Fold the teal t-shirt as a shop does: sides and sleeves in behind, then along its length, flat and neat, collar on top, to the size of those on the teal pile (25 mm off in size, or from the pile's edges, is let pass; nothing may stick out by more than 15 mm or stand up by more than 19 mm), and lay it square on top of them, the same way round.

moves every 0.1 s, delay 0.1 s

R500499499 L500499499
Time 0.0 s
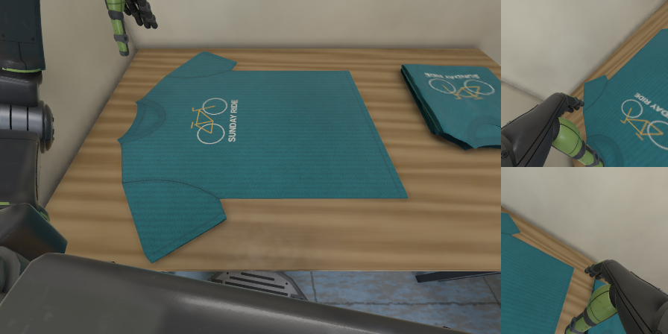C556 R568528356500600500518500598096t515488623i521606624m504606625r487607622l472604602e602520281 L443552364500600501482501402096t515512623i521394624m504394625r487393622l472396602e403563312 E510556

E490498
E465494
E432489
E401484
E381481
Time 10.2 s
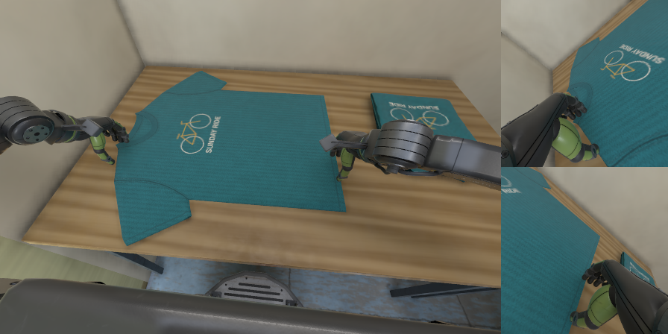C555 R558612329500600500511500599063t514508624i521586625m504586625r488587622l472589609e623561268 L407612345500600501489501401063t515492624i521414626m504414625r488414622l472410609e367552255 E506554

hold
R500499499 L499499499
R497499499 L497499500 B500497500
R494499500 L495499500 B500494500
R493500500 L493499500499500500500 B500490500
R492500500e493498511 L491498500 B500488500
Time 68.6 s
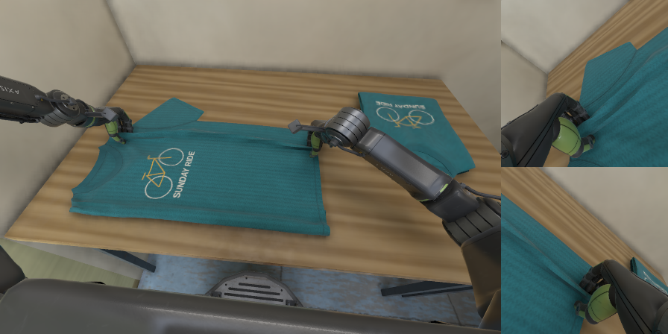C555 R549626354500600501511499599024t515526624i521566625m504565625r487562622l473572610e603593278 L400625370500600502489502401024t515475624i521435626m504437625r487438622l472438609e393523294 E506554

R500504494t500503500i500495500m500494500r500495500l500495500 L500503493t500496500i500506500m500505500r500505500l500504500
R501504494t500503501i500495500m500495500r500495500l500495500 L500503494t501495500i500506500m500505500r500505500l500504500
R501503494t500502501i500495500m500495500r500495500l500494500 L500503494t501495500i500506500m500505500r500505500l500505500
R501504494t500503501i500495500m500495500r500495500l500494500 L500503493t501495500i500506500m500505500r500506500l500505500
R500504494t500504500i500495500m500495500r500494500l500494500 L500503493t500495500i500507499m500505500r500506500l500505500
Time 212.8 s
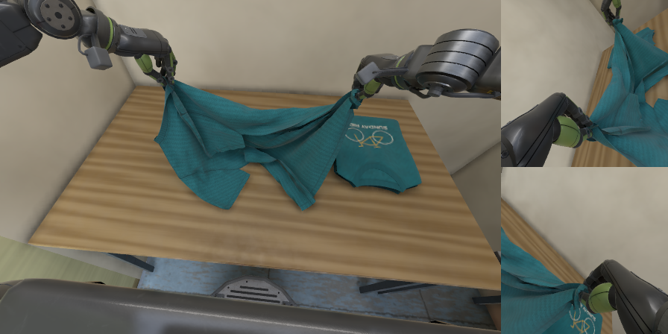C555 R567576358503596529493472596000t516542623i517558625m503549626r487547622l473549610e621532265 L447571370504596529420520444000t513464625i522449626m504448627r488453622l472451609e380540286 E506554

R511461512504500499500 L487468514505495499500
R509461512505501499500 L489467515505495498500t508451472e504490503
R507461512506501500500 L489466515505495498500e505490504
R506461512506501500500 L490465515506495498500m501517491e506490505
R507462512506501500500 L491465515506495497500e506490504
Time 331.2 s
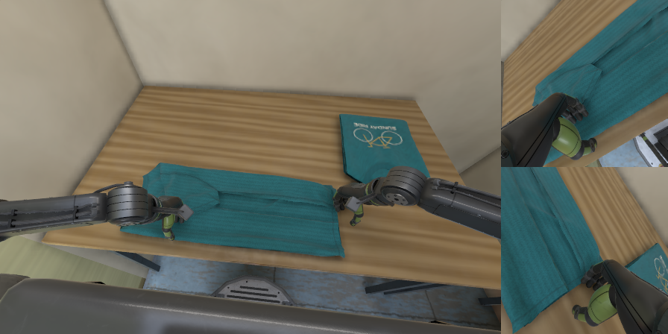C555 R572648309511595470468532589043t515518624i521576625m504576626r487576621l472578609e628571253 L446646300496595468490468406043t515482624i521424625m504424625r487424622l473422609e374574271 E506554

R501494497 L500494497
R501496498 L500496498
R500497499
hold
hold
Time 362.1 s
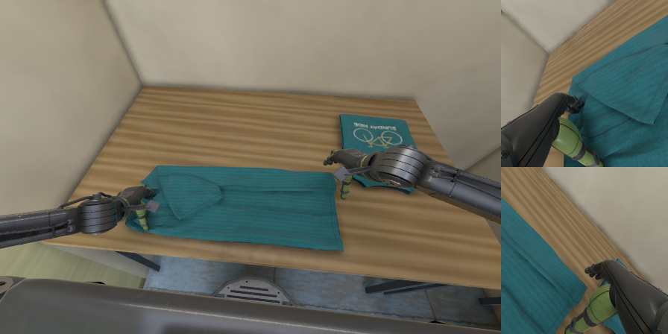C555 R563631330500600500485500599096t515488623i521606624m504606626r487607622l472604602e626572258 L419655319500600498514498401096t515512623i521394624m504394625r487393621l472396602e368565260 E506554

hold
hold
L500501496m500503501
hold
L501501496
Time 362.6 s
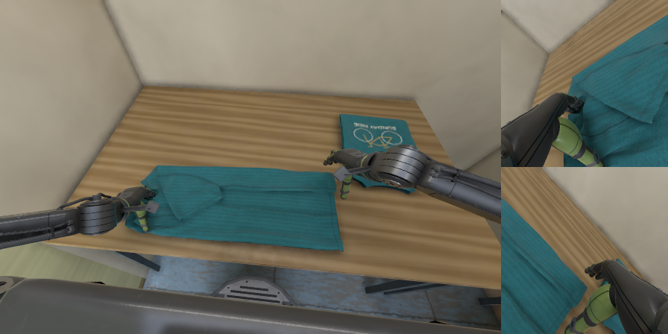C555 R563631330500600500485500599096t515488623i521606624m504606626r487607622l472604602e626572258 L419655318500600497514497401096t515512623i521394624m504395625r487393621l472396602e368565259 E506554

Lm499503501
hold
L500501497m500503501
L500501496
Lm500502501
L501501497
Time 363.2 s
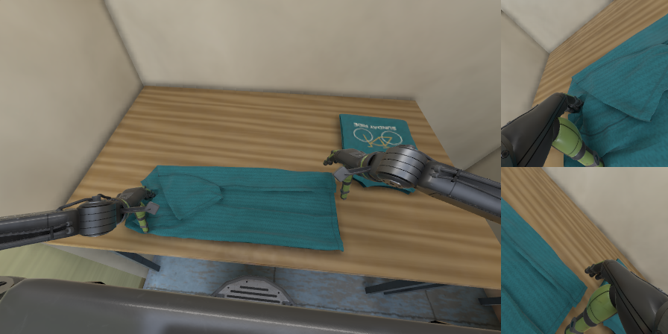C555 R563631330500600500485500599096t515488623i521606624m504606626r487607622l472604602e626572258 L419655317500600497514497401096t515512623i521394624m504394626r487393621l472396602e368565259 E506554

L501500497m500503500
hold
L500501498
hold
Lm500501501
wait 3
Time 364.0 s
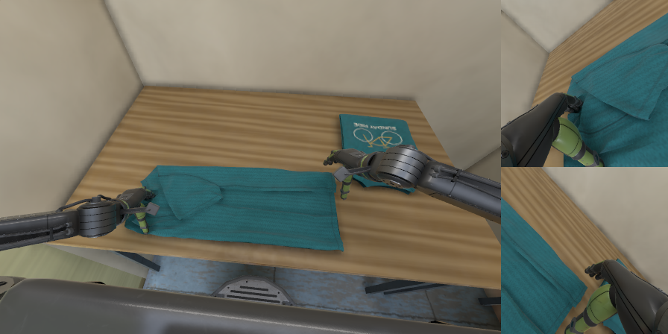C555 R563631330500600500485500599096t515488623i521606624m504606626r487607622l472604602e626572258 L419655317500600497514497401096t515512623i521394624m504394626r487393621l472396602e368565259 E506554

L500497499m500501500
L500492499
L500486500
L500482499m500499500
L500481499m500498500
L500482500500502500500
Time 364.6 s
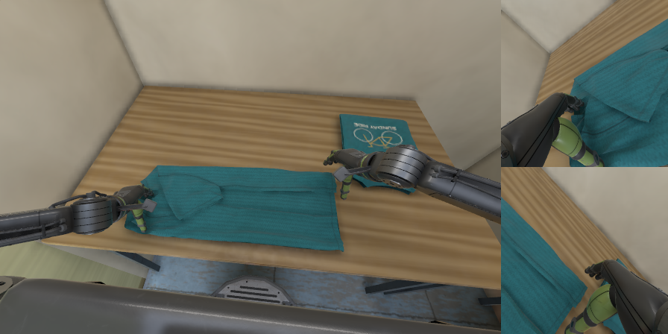C555 R563631330500600500485500599096t515488623i521606624m504606626r487607622l472604602e626572257 L419649316501600496514496401096t515512623i521394624m504395626r487393621l472396602e367561257 E506554

L499482501501503500500
L498484502501503500500
L497486503501503500500
L496486503502503500500
L497489503501503500500
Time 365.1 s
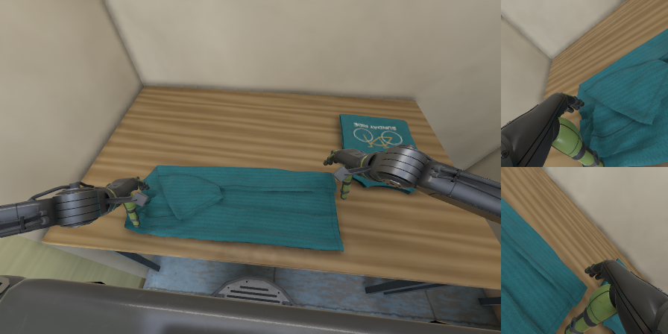C555 R563631330500600500485500599096t515488623i521606624m504606626r487607622l472604602e626572258 L418641318500600498509498400096t515512623i521394624m504394626r487393621l472396602e366555253 E506554

L498493502501502500500
hold
hold
L500499499
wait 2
L499499499501501501500
L498500499502501501500
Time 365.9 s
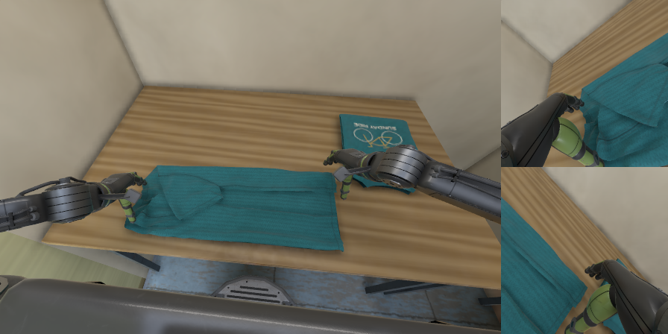C555 R563631330500600500485500599096t515488623i521606624m504606626r487607622l472604602e626572258 L417639319500600499507499400096t515512623i521394624m504394626r487393621l472396602e366553253 E506554

L497502498503501500500
L495503498504502500500
L494504499505502500500
L495505499506503500500
L497506498506503500500
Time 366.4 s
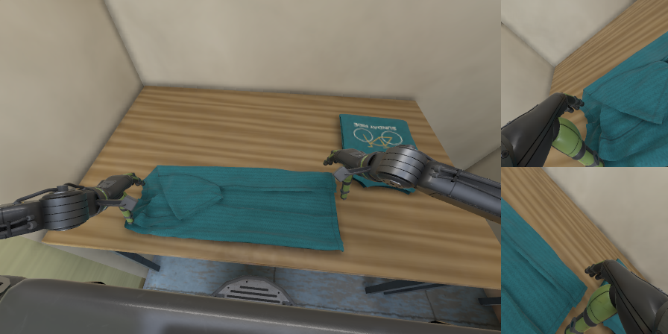C555 R563631330500600500485500599096t515488623i521606624m504606626r487607622l472604602e626572258 L415641319500600507503507400096t515512623i521394624m504394626r487393621l472396602e366552251 E506554

L498506498506502500500
L499507499506502500500
L500508498505502500500
L500509498503502500500
L501510498503502500500
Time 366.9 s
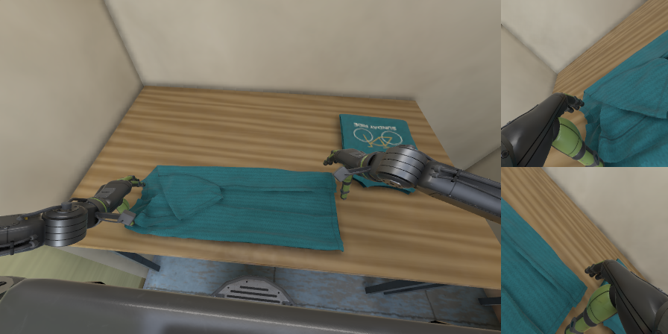C555 R563631330500600500485500599096t515488623i521606624m504606626r487607622l472604602e626572258 L414645319500599516499516401096t515512623i521394624m504394626r487393621l472396602e366553251 E506554

L501510498503502500500
L501510498502502500500
L502508498
L501504498501500500500
L501501498
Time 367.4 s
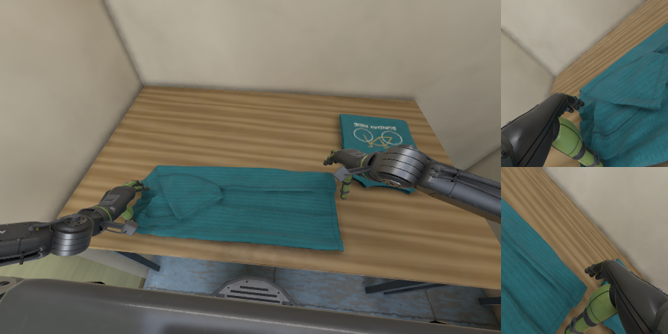C555 R563631330500600500485500599096t515488623i521606624m504606626r487607622l472604602e626572258 L414650319501598520496520402096t515512623i521394624m504394626r487393621l472396602e367557253 E506554

L501500499
hold
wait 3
L500500499
hold
hold
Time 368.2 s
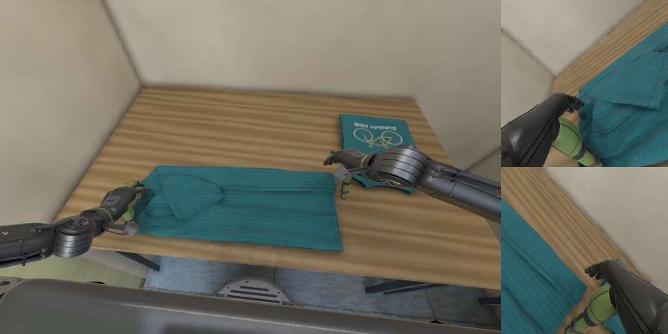C555 R563631330500600500485500599096t515488623i521606624m504606626r487607622l472604602e626572258 L414651319501598520496520402096t515512623i521394624m504394626r487393621l472396602e367557254 E506554

L501500499
hold
L500500499
L500500499
L500501499
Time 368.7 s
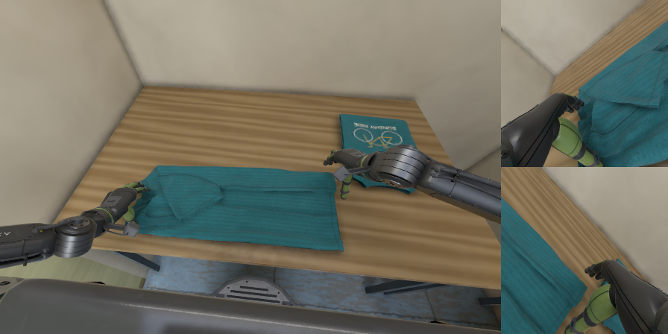C555 R563631330500600500485500599096t515488623i521606624m504606626r487607622l472604602e626572258 L414652319501598520496520402096t515512623i521394624m504394626r487393621l472396602e367558254 E506554

hold
L500500499
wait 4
L500500499
hold
Lt500499500
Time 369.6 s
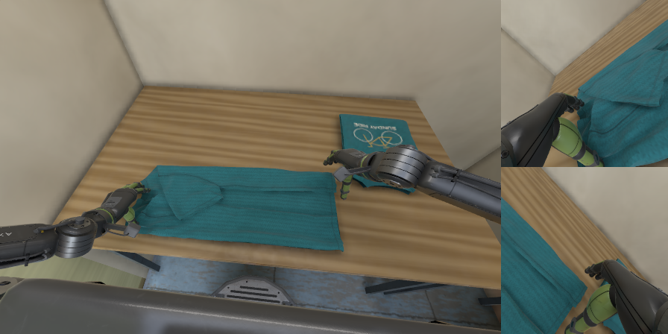C555 R563631330500600500485500599096t515488623i521606624m504606626r487607622l472604602e626572258 L414653319501598520496520402096t515513623i521394624m504394626r487393621l472396602e367558254 E506554

hold
hold
L501500499
L500500498
L500500496
L500499495
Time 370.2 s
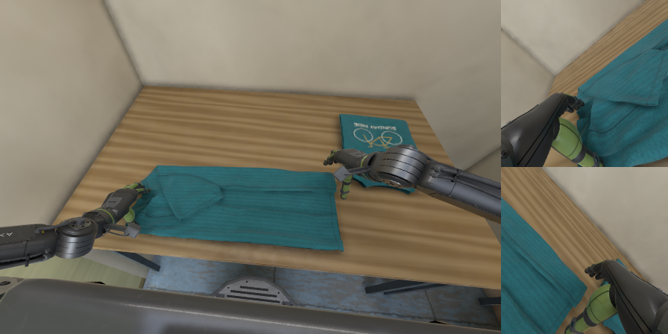C555 R563631330500600500485500599096t515488623i521606624m504606626r487607622l472604602e626572258 L414653318501598520496520402096t515512623i521394624m504394626r487393621l472396602e367558254 E506554

L499499494
L499500493
L499500493
L500500494t500501499
L500500494
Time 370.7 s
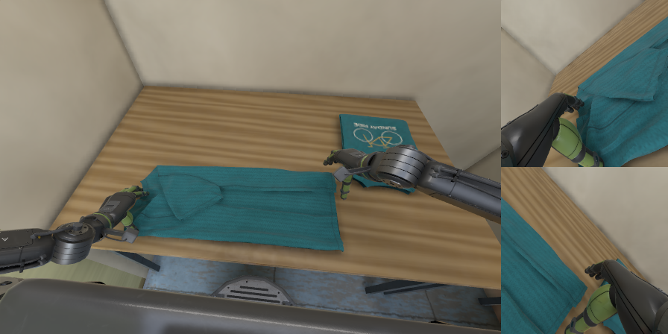C555 R563631330500600500485500599096t515488623i521606624m504606626r487607622l472604602e626572258 L413653315501598520496520402096t515511623i521394624m504394626r487393621l472396602e366557253 E506554

L499499493t500501499
L499500493t499500500
L499500494t500499500
L500499495t500497501
L500499496
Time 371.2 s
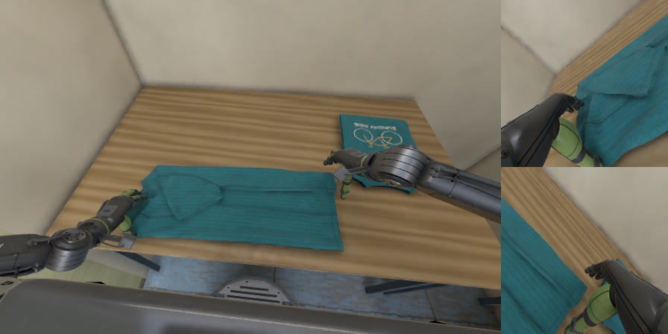C555 R563631330500600500485500599096t515488623i521606624m504606626r487607622l472604602e626572258 L413653312501598520496520402096t515509623i521394624m504394626r487393621l472396602e366556252 E506554

L500500498
hold
hold
L500499499
Lt501501500
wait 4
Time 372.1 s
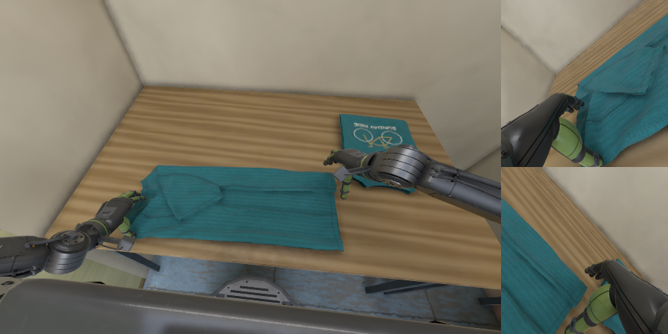C555 R563631330500600500485500599096t515488623i521606624m504606626r487607622l472604602e626572258 L413653312501598520496520402096t516507624i521394624m504394626r487393621l472396602e366556252 E506554

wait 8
Lt500501499
hold
hold
hold
Lt500500501
Lt500500501
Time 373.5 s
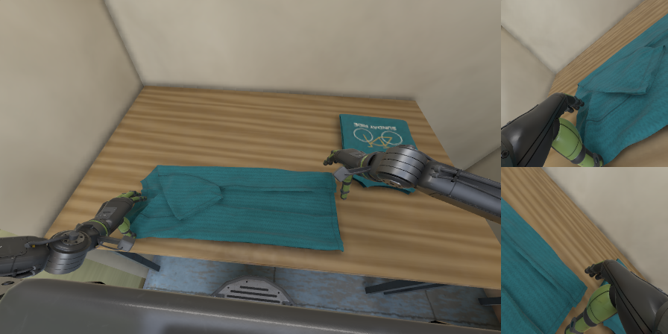C555 R563631330500600500485500599096t515488623i521606624m504606626r487607622l472604602e626572258 L413653312501598520496520402096t516508623i521394624m504394626r487393621l472396602e366556252 E506554

hold
Lt500500499
Lt500501499
hold
hold
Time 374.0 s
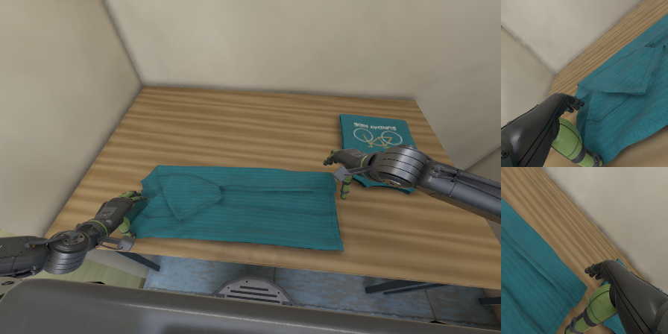C555 R563631330500600500485500599096t515488623i521606624m504606626r487607622l472604602e626572258 L413653312501598520496520402096t516508623i521394624m504394626r487393621l472396602e366556252 E506554

hold
L500492499t499483503i500515502m500511500r500511500l500508504
L500484500t499483502i500516502m500512500r500512500l500509505
L501478502i500513500m500511499r500512500
L503476504499498500500t500494499i500509499m500511499r500512500l500507503
L509476511497495500500t500495499i500510499m500512500r500512500l501509503
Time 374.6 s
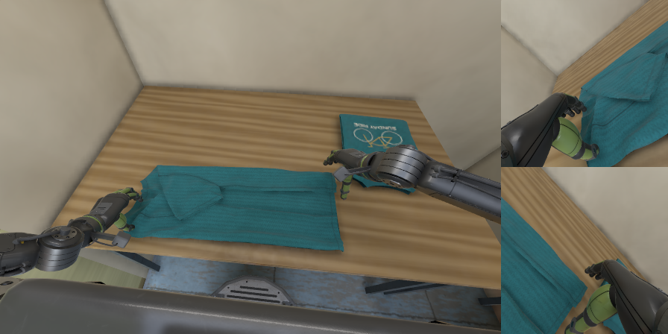C555 R563631330500600500485500599096t515488623i521606624m504606626r487607622l472604602e626572258 L413645313501598519497519402065t515490625i521413625m504409625r487410622l472406607e366550250 E506554

L516478517496493500500t500494499i500505500m500512500r500512500l501510502
L524481523495493500500t500498500i500505500m500505500r500505500
L528484526495493500500t500497500i500504500m500505500r500504500l500504500
L531485527495493500500t501492500i500506500m500502500l499504500
L531486526495493500500t500498500i500501500m500503500
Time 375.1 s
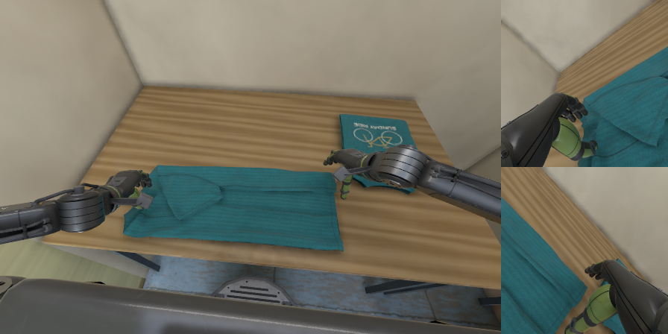C555 R563631330500600500485500599096t515488623i521606624m504606626r487607622l472604602e626572258 L424636324499599512509512401049t515485624i521422625m504420625r487421622l473417609e367558255 E506554

L529485524496492500500t501487498i500507499m500504499
L528484522497491499500t500503500i500499500m500501500
L528485520498491499500
L528485520498491500500
L529485519498492500500
